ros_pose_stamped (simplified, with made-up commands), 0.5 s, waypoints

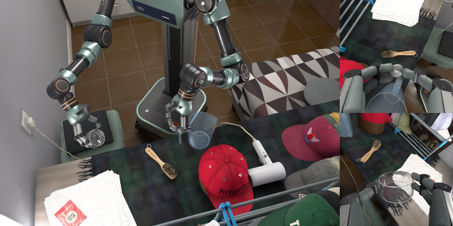R 705 82 892, 21 74 -63, 92 7 39, 60, tips 0 -38 145, 12 38 146, -12 39 146. L 526 336 924, 46 -8 -89, -35 -93 -10, 16, tips 0 20 131, 12 -14 130, -12 -14 130. Camera 997 629 1828, -48 -31 -82, -52 86 -2
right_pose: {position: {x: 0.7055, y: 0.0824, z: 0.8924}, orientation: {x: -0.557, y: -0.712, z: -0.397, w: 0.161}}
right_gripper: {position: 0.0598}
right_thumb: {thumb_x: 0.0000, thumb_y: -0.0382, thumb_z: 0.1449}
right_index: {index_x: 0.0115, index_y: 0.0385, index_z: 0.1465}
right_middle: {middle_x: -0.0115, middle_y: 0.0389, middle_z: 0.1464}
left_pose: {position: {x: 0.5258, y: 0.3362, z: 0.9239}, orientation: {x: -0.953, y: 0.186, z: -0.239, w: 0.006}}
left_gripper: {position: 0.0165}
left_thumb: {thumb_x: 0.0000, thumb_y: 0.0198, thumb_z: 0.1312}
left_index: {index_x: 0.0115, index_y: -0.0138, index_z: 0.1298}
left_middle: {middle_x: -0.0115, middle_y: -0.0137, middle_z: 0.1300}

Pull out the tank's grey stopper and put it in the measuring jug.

right_pose: {position: {x: 0.7053, y: 0.0823, z: 0.8926}, orientation: {x: -0.557, y: -0.712, z: -0.397, w: 0.161}}
right_gripper: {position: 0.0449}
right_thumb: {thumb_x: 0.0000, thumb_y: 0.0041, thumb_z: 0.1298}
right_index: {index_x: 0.0115, index_y: 0.0029, index_z: 0.1365}
right_middle: {middle_x: -0.0115, middle_y: 0.0023, middle_z: 0.1356}
left_pose: {position: {x: 0.4573, y: 0.3965, z: 0.9111}, orientation: {x: -0.944, y: 0.280, z: -0.138, w: 0.112}}
left_gripper: {position: 0.0014}
left_thumb: {thumb_x: 0.0000, thumb_y: -0.0011, thumb_z: 0.1144}
left_index: {index_x: 0.0115, index_y: -0.0008, index_z: 0.1239}
left_middle: {middle_x: -0.0115, middle_y: -0.0004, middle_z: 0.1229}
